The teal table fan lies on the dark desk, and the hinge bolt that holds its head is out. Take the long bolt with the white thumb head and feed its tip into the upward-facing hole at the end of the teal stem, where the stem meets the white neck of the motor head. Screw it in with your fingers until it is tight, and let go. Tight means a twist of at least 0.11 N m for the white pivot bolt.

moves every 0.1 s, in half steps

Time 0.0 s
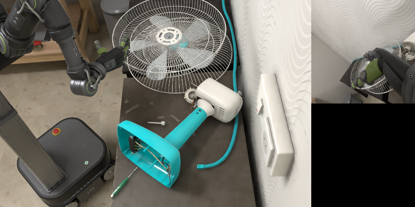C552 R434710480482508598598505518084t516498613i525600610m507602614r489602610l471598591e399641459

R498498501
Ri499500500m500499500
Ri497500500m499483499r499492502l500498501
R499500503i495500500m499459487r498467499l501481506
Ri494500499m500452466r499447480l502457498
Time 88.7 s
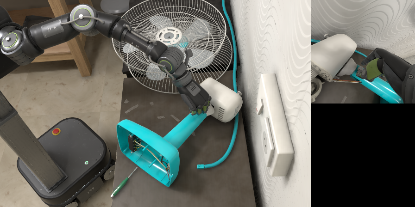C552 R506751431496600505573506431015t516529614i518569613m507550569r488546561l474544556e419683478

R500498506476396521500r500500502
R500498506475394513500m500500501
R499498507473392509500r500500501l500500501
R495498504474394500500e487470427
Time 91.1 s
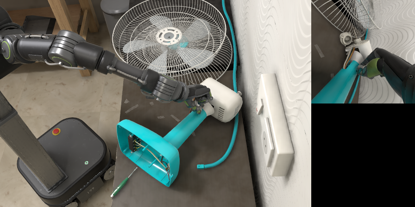C552 R506752432528592472562505578005t515535614i519564612m506550571r488546564l474544558e411676439

R503496501511598521500t502514496i501494499m500500497r500500498l500500498
R503498501514602518500t503516495i501491498e530492609
R504498500518604512500t504514496i501490498m500500497r500500498l501500498
R504498498523604508500i501490497m500500497r500500498l501500498
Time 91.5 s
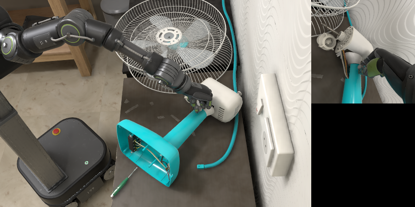C552 R506752432499596472595510529002t514538613i519563612m506550568r488546562l474544556e416673458

R501496497524604501500i501492498r500500498
R498498496524604494500t505512497i501494499m500500497r500500498l500500498
R497498499523602488500t505514496i501492498r500500498l500500498
R497498499523602482500i501491498m500500498r500500498
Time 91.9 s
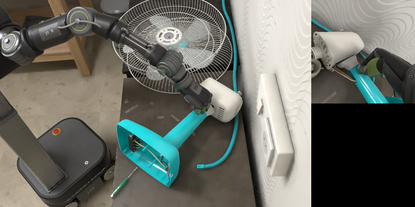C552 R505751431489599495592508461002t514538614i519562612m506550564r488546559l475544554e419679472

R496498500520600476500t506512496i501494498m500500498r500500498l500500498
R494498500518600471500t506510497i501497499m500500498r500500498
R494500502512600467500t505509498i500499500m500500499r500501498l500501499
R495500504507598465500t504508498m500500501r500501500l500501500
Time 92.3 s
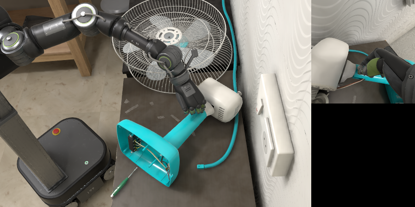C552 R504752431513599508539503408003t515537614i519562612m506550562r488547557l475544552e418687483

R494500507501598461500t504507498i500501500m500500503r500501501l500501502e494572542
R494500507498596458500t503506498m500500504r500500502e495574524
R497502508489590459500t503506499r500500503l500500503e497570499
R499502507486584462500t503505499i500501500m500500503l500499502
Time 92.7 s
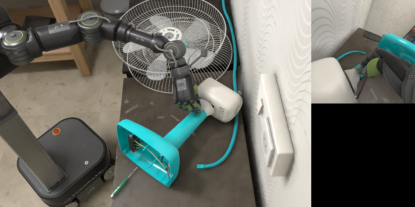C552 R504752432540591487475497403003t514537614i519563612m506550566r488547560l474545555e417701489

R498500505489560474500t503505499r500500502l500499502
R500500500493528488500m500500502
R499498498r500499502l500500501
Rm500500501l500500501
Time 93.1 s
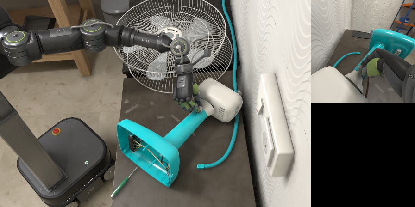C552 R504752432544586475456497410004t514537614i519563612m506550568r488547561l474544556e418705484

R498498496500500500500m500500501
hold
R499498498500502500500t502503499
R499498498500506500500t500501500
R499498498502500504500t500499500i500501500m500500499
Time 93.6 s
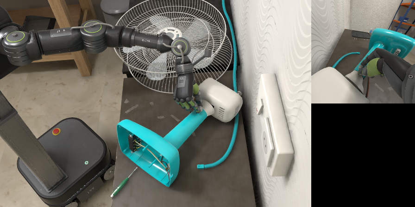C552 R504752432544586475454497411004t514536614i519563612m506550569r488546562l474544557e419705482

R500496496505474513500t501499500i500502500
R501494493508448520500t501498500i500503501
R500492494511432526500t501498500i500504501
R502492495510418535500t501494499i499508501m500500501e497448514
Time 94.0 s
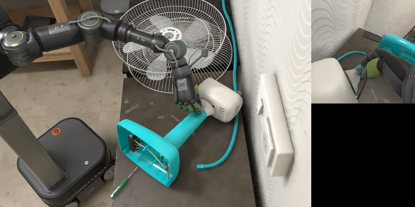C552 R505752432538592491482498402008t514534614i519565613m506550568r488546562l474544557e417700488

R504492494506406541500t502494499m500500502r500500501l500500501
R504494494500400541500t502496499i499504500
R503496497495400539500
R504496500487396536500m500500501
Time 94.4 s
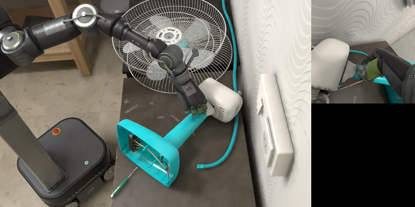C552 R505751431505599509554505416015t516529613i518571613m506550570r488546563l474544558e419687483

R506496504483396531500
R504496505480396526500
R500496506478396520500e499468446
R499496507475394513500
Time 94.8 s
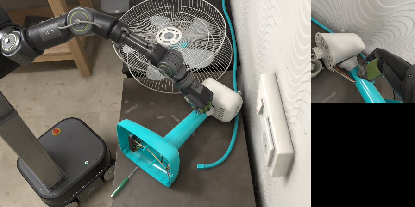C552 R506751432488599491596509473015t516529613i518571613m506550571r488546563l474544558e419679472

R497498508472392505500
R493500505474394500500t500501500
R493500503475394493500
R493500503479392487500
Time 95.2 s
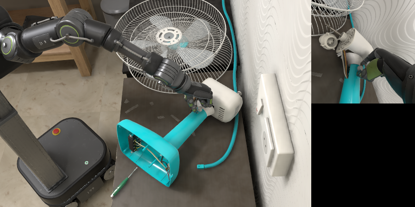C552 R506751432506595469590509544015t516530613i518571613m506550571r488546563l474544558e416672457

R491500504483392481500
R489502500488394477500
R490502498493406477500
R492502497498440484500
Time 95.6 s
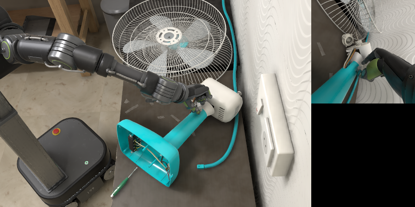C552 R505751433539589478543503590014t516530613i518571613m506550571r488546563l474544558e411678437

R495500498499470492500
hold
hold
hold
hold
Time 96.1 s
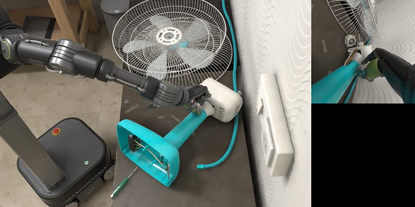C552 R505752432542589481536503593014t516530613i518571613m506550571r488546563l474544558e411681435

hold
hold
R497498503
R498498505
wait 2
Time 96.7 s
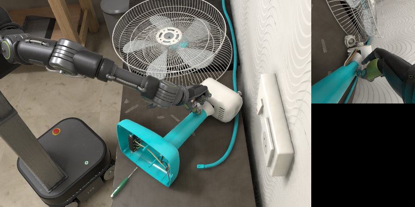C552 R505752433542589481536503593014t516530613i518571613m506550571r488546563l474544558e411681435

R496498502
hold
Rt500501500i499504500
R498498501500504500500t500506500i500498500
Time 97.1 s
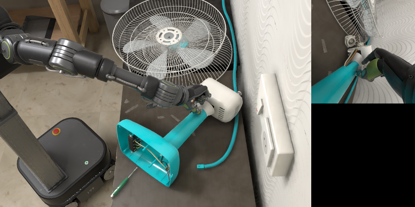C552 R505752433542589481536503593015t516531613i518572613m506550571r488546563l474544558e411681435

R498498501500508500500t500510500i501493499
R498496501499512503500t500504500e503488512
R497496503500512504500t500498500i501494500
R500498504500512504500i500496500
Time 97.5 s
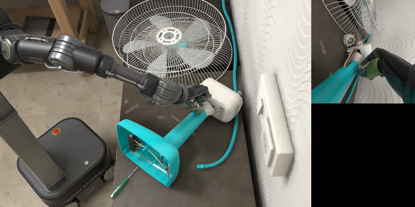C552 R505751433539589478543504590009t516533614i519565612m506550571r488546563l474544558e411678437

R499500503502514504500t500505499i499504501
R501498502502542510500t501511497i499500500m500500498r500500499l500500499
R503498501505574517500t502515496i501496499m500500497r500500497l500500498
R503498503511596521500t503514496i501493499
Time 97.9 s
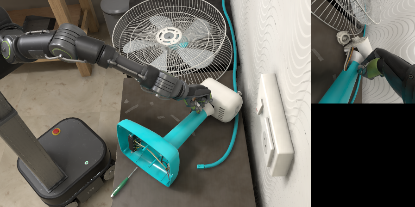C552 R505752432521593469572507569003t515538613i519564612m506550569r488546561l474544556e412674443

R506496504515602520500t502513496i501493498m500500497l501500498
R505496502519602514500r500500498l501500498
R504498500521604509500m500500497r500500498
R502496499524604501500t504512497i501494499r500500498l500500498
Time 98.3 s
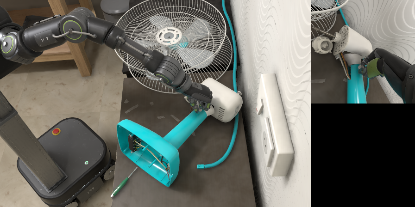C552 R505752432491597479599510506002t514539613i519564612m506550566r488546559l475544554e417674462

R501496497524604494500m500500498r500500498l500500498
R498498496523602488500m500500498r500500498e511544567
R497498497524600484500
R495500498521600478500m500500498r500501498l500500499
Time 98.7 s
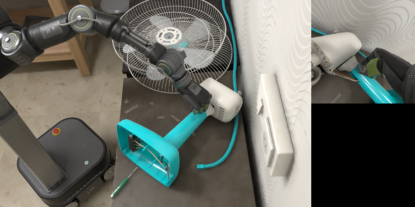C552 R505751432493600502581507442002t515539613i519565613m506550563r488546557l475544552e419681475

R495500498519600473500
R493500499513600469500
R492500501509600464500
R492500501504598462500
